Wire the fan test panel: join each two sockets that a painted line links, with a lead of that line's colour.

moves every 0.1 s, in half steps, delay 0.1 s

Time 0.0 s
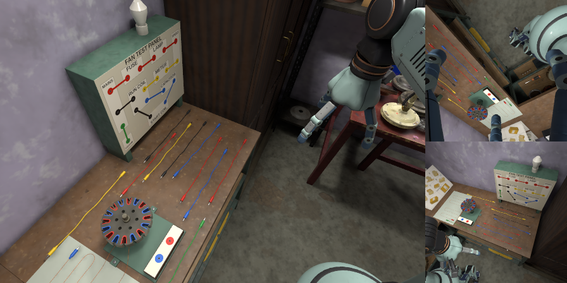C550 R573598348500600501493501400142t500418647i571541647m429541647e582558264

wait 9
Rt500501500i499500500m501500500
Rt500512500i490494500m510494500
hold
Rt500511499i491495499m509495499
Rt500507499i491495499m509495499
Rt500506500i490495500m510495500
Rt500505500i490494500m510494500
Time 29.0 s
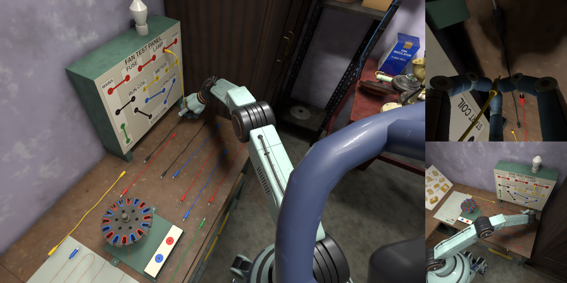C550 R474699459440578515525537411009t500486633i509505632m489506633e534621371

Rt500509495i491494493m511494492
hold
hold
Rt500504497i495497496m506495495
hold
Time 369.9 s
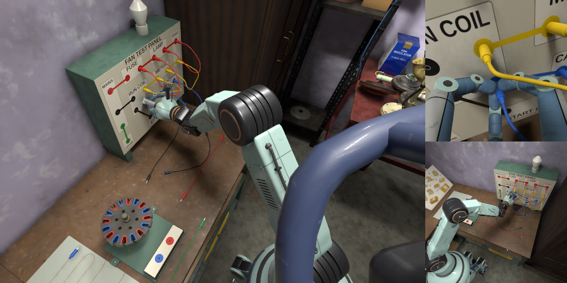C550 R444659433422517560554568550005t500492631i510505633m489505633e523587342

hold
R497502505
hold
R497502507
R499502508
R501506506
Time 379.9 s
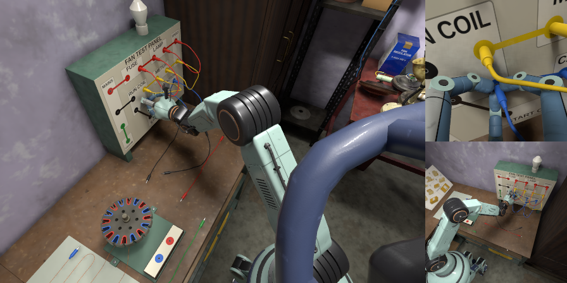C550 R443659434422517561554568550013t500487631i513508632m487508632e522588343

Rt500495502m499502500
Rt500494502m499501500
Rt500493503i501500500m499500500
R502502500503494506500t500493503
R512504496509482517500t500496503i499499500m500499500
R523508494512474522500t500503500i497498499m502498499
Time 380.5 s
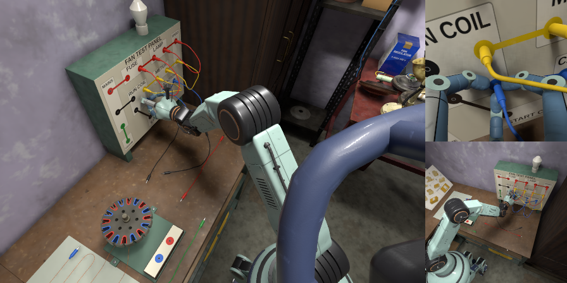C550 R444659433418511556546569555020t500480634i514508633m485509632e523590346

R531506491512476522500t500509495i492496495m507496495
R525502490509484515500t500515491i485492489m515492489
R509500494503492506500t500505500i497498501m503498501
Ri504502504m495502504
Rt500504499i494496497m506496497
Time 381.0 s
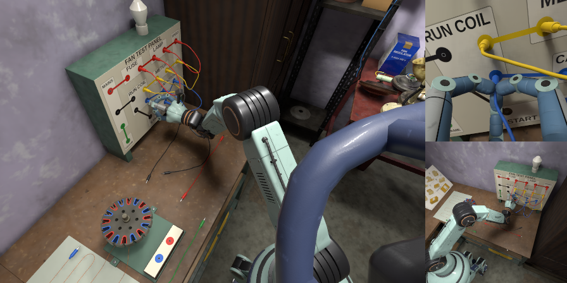C550 R449659431411498545531570564004t500490631i508505631m491505631e526594352

Rt500514489i481489482m519489483
Rt500518485i475486474m525486475
Rt500518485i476486474m525486475
Rt500519484i475485473m526486473
R494502503t500520483i474485471m526485472
R491500506t500520482i473485470m527485471
R485500507t500521481i473485469m528485469
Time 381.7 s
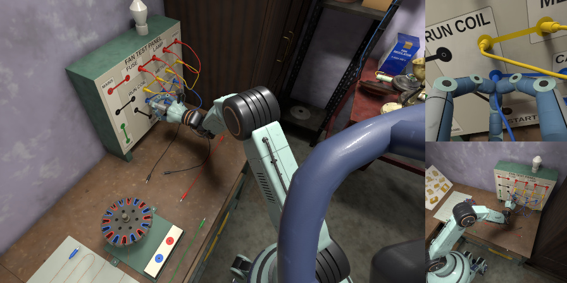C550 R449659432411498545531570564002t500491631i507504631m491505631e526595352

R479502509
R477502510
R477502510
R478502512
R476502512
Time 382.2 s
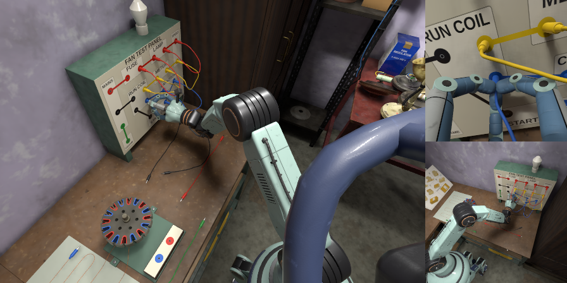C550 R448659432411498545531570564002t500491631i508504631m491505631e525596352

R474502512
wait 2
R487502508t500521482i473484470m528485471
R497502505t500514489i480488481m521488481
R498502502t500501497i496498495m506497495
Rt500492501i507504501m495504501
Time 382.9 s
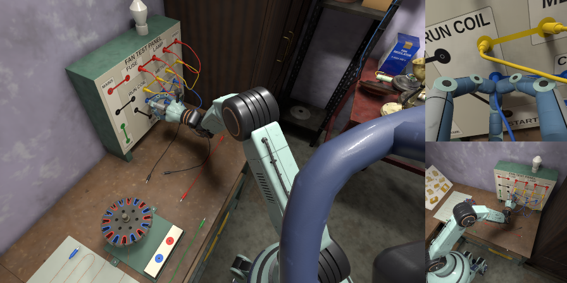C550 R448659432411498545531570564002t500491631i507504631m491504631e525595352

Rt500491501i509506501m493505501
Rt500490503i510507503m492506503
Rt500496502i505503502m495503502
R504498497t500496501i504502501m495503501
R522494484496502499500t500498500i502501500m497502500
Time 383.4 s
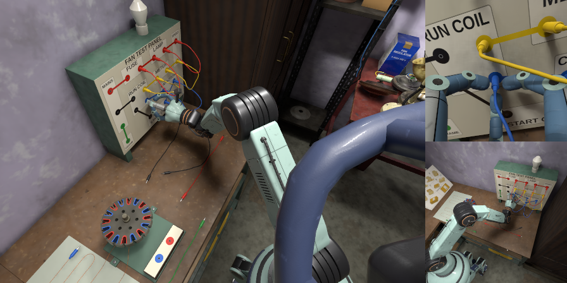C550 R447659432411498545531570564022t500481633i516510633m484509633e525595352

R543488467493504495500
R560480448491506493500
R569474438490506491500
R566480445503502479500
R560488458515496465500
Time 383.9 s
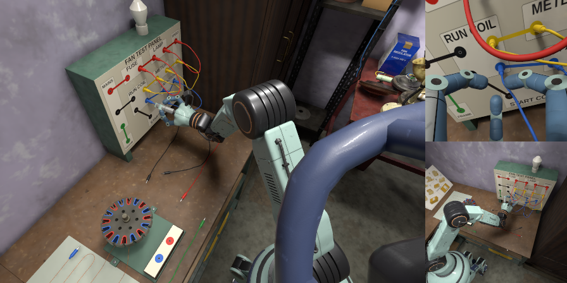C550 R461655421413507549538572558026t500479633i518510633m481511633e533580341

R552492469527490453500
R547494476536484447500
R541498481538482445500
R538498486540480445500
R535500488540478447500
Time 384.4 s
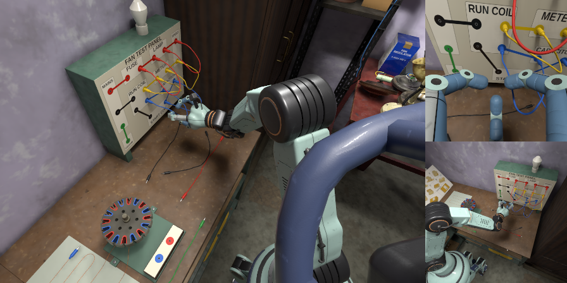C550 R475654414417531545554529579026t500479633i518510633m481511633e541570329

R535502492540476449500
R534504498539474451500
R531504503539474451500
R530506509541472451500
R526508512539470453500
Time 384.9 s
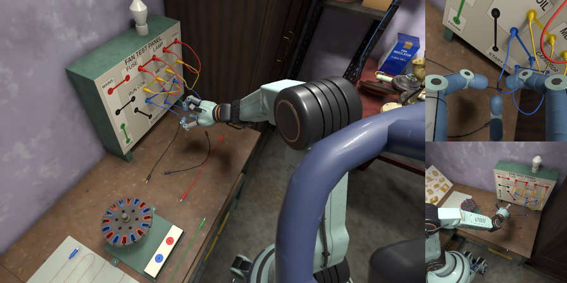C550 R484656413426552543534473590026t500479633i518510633m481511633e545566322

R525510514539468451500
R523508517537466453500
R519510519535464456500
R518510521537462455500
R518512521535460456500
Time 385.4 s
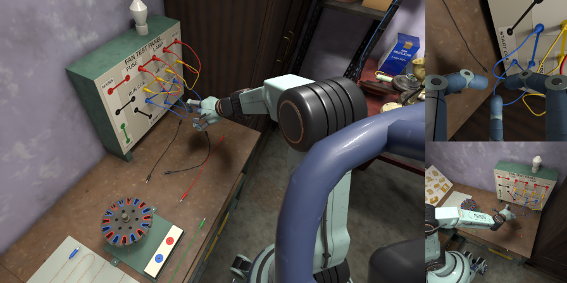C550 R491659418438566543485436575026t500479633i518510633m481511633e545566323

R516512522533460456500
R516512524534458458500
R514512524532456458500
R514512522530456459500
R516514522530456459500
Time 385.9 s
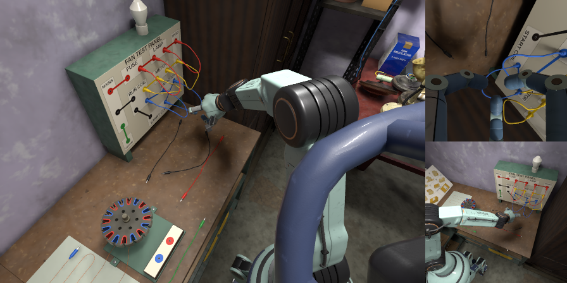C550 R496662424450575544434434537026t500479633i518510633m481511633e544568327

R516514522528454459500
R514516522525452457500
R511520520523452458500
R511522520524450460500
R511524518522448460500
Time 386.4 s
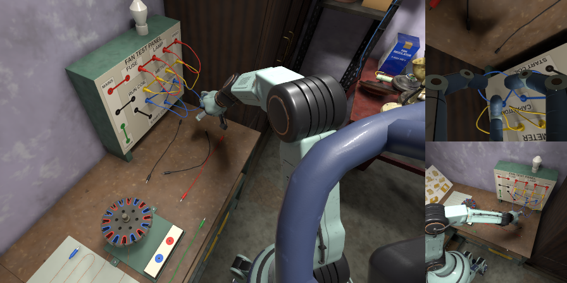C550 R500667430461581543408463486026t500479633i518510633m481511633e542571332

R511524516520448460500
R509526515518448459500
R507530515516448459500
R504530513514448461500
R504532512514446461500
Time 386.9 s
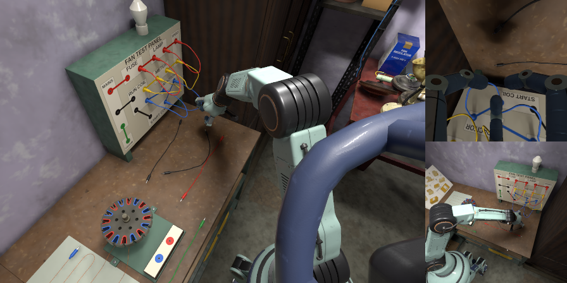C550 R502675434472587541421504438026t500479633i518510633m481511633e539576338

R501536508512444460500
R499536508512444460500
R501538506510446462500
R499540504508444462500
R499544504508444462500
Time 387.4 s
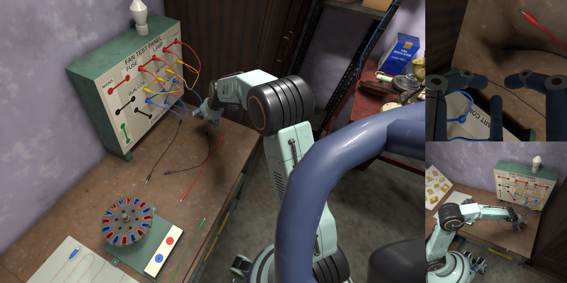C550 R503685437485591539470534411026t500479633i518510633m481511633e535582344

R499550506506446463500
R497554507501460471500
R499558506499478484500
R499558506497490492500
R499552506495496497500
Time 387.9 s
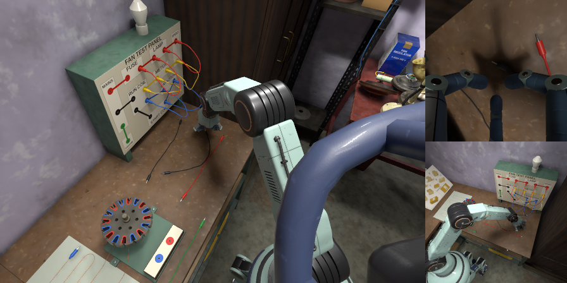C550 R503699438494593537513538408026t500479633i518510633m481511633e530590351

R501532504498500498500
hold
hold
hold
R499514504500498500500
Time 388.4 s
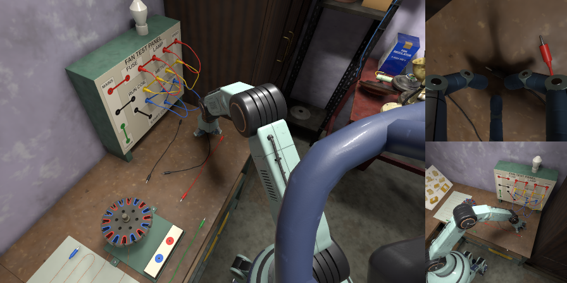C550 R503705439495593536514536408026t500479633i518510633m481511633e530593353

R499528508500496500500
R500534512498496500500
R502532510500496500500
R501526506
R500520502
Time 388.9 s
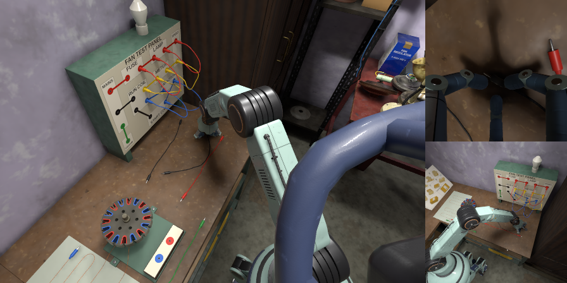C550 R503712441494593535517536408026t500479633i518510633m481511633e529598357

R500510500
hold
hold
R500504500t500506500i496498501m504498501
Ri496498501
Ri496498500
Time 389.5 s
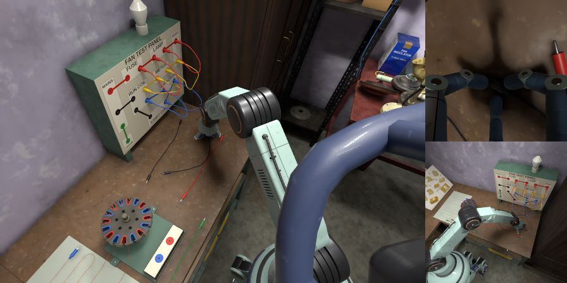C550 R503713441494593536517536408022t500482633i517509633m483509632e529599357

Rt500499500i495498500m504498500
Ri499500500m505497500
hold
Ri501501500m504498500
Ri499500500m501500500
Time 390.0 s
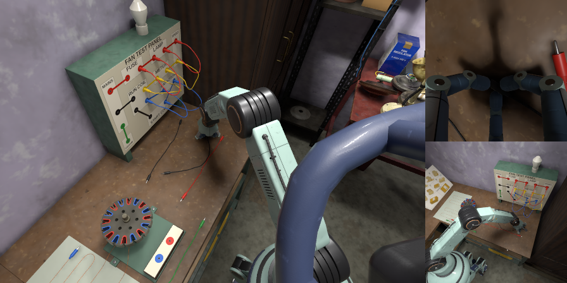C550 R503713441494593536517536408015t500482633i514507633m489506633e528599357

Rt500503498i496499498m502499498
Rt500504498i494498497m504498497
hold
hold
Ri496498498
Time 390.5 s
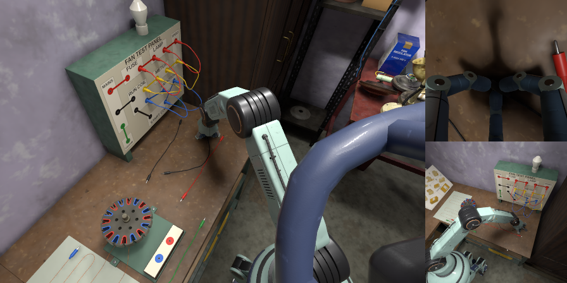C550 R503714441494593536517536408012t500484632i512506632m490506632e528599357

hold
hold
hold
R500484500500500502500
R500462498504498501500
R493440493512494502500
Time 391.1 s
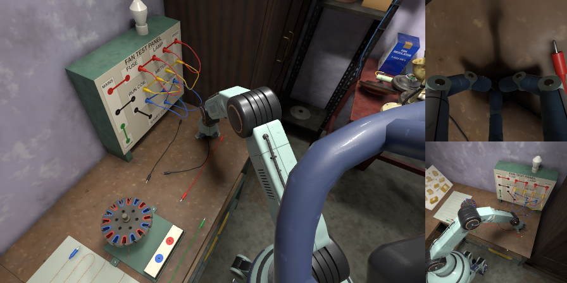C550 R503710441493593537518538409012t500484632i512506632m490505632e529596355

R479432485519488503500
R458442468526480508500
R438460453531476513500
R431478449533478517500
R428494447532478521500
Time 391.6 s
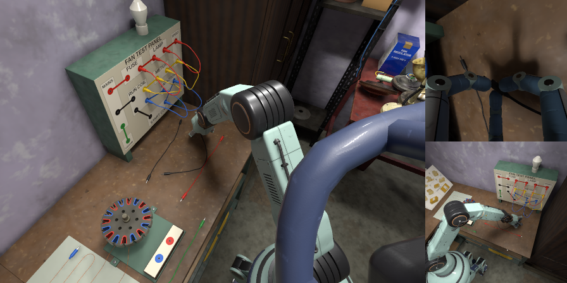C550 R490696433477580556527561425012t500484632i512506632m490505632e529584343

R429502449532470521500
R429504451533460519500
R433504452533454519500
R431504452532448521500
R431502452529448526500
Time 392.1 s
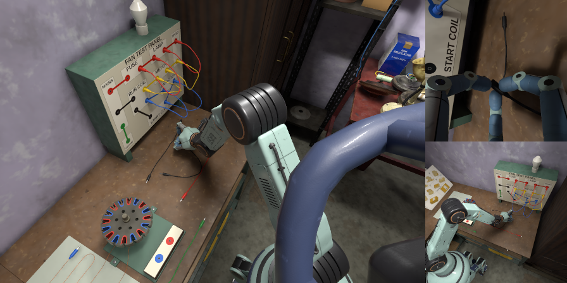C550 R470696419442554561535584460011t500484632i512506632m490505632e524587343

R425504451526446532500m505499497
R420510454522446535500
R413514462518448536500
R414522480515462528500
R423528498511476518500
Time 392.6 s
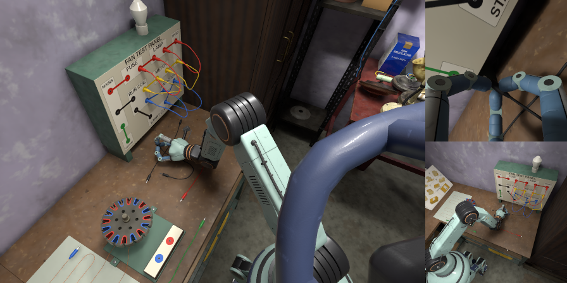C550 R447698407409522535520597490011t500484632i512506632m490506632e518604354

R439526512508486511500
R458522517505494505500
R480514513502498502500
hold
R500500502
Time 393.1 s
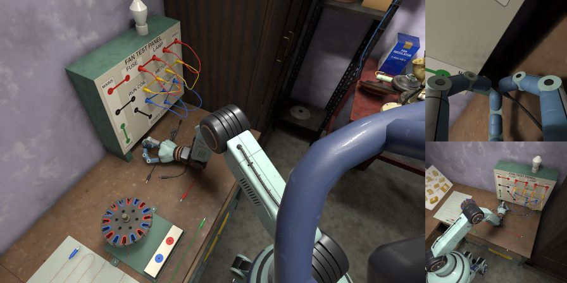C550 R437702409406516529516599495011t500484632i512506632m490506632e513614357

hold
hold
hold
hold
hold
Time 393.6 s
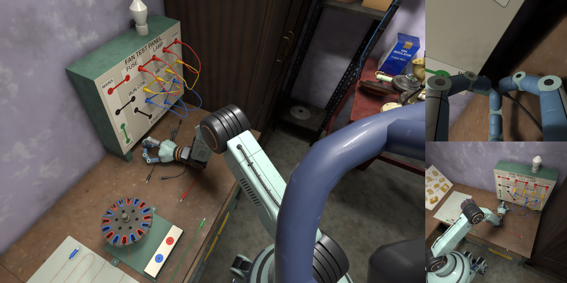C550 R437702409406517529516599495011t500484632i512506632m490506632e513614357

hold
hold
hold
R489502506t500504498i493497496m508497495
R478504512502500502500t500507496i489495492m512494491
R474506512t500508495m513494490
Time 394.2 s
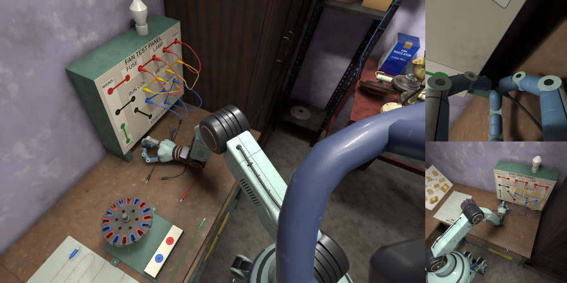C550 R435702411406516530515599496010t500485632i512506632m490505632e513616357

R476504512i488495492
R487494506501500506500
R500486500504500512500
R506482499504500513500
R506482499504500513500
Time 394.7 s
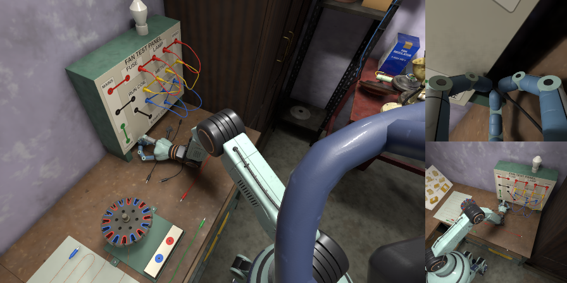C550 R432700412405509530509600498008t500487631i512505631m490504631e511619358

R504480499504500513500t500504497
R504480497504500513500t500501500i487497492m514496490
R502488498t500500501
R504496497m514497490
R518496489498502498500
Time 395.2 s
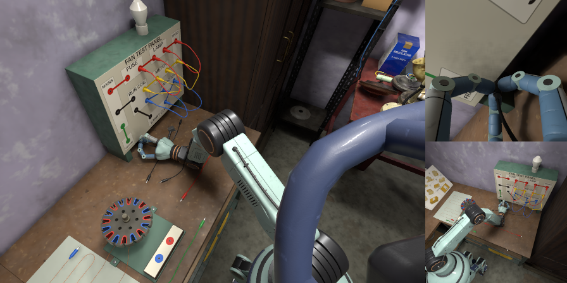C550 R433697412405500530501600501007t500489630i512505632m490504631e512620358

R539496477491504493500i486497491
R560494468486508488500
R571494466483510484500
R580486479481512485500m514497490
R581474501483514484500
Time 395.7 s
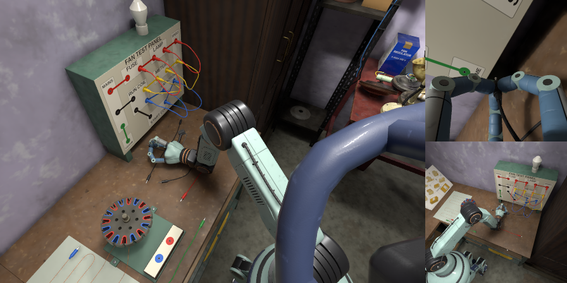C550 R450695405408514536510599488006t500489630i511505631m491504631e518605355

R569460539492516487500
R552448572501516492500i486498490
R529448589508514499500t500500501
R504458586512510502500i485498490
R473476569513502504500
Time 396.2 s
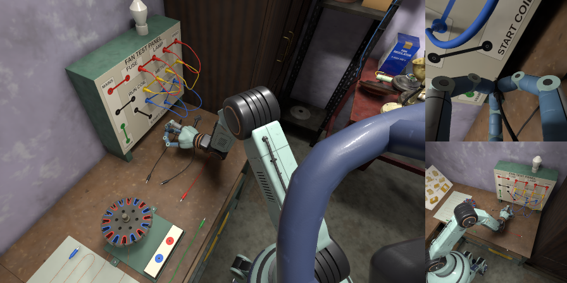C550 R461683423414518548514598488006t500489630i511505631m491504631e527596354

R449492547513496506500
R446502529511494506500t500501499
R457502519507496505500
R475500510505498503500m515497489
R492500503
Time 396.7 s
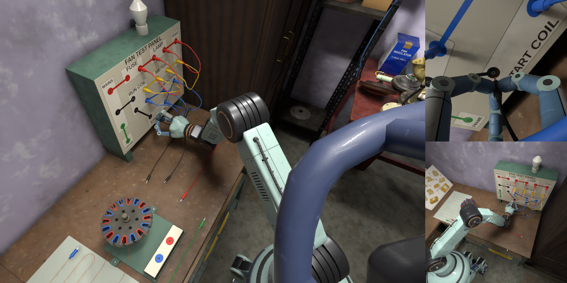C550 R450682431412510546509599496006t500489630i511505631m491504631e523604357

Rt500500501m515498490
Rm514498490
hold
Rm515498490
Rt500500499
hold
Ri485499490
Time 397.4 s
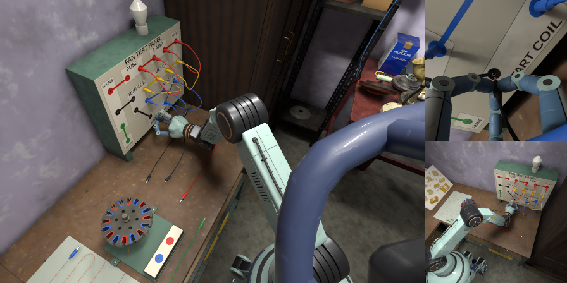C550 R450682431412510546509600496007t500488631i511505631m491504631e523604357

Rm514498490
hold
Rt500500501m514499491
Ri486499491
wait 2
R498500500500500498500
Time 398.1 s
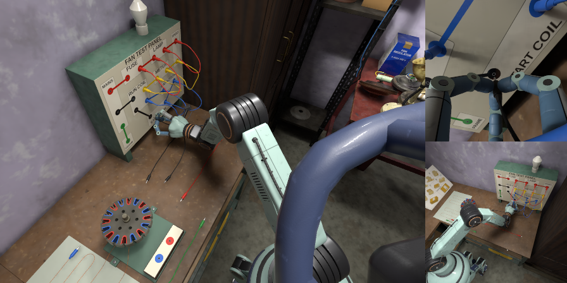C550 R450682431412510546509600496007t500488631i511505631m491504631e523604357

R494500501497500496500i485499491
R492498501
R492498503500500498500t500500499
R491500506
R487500506
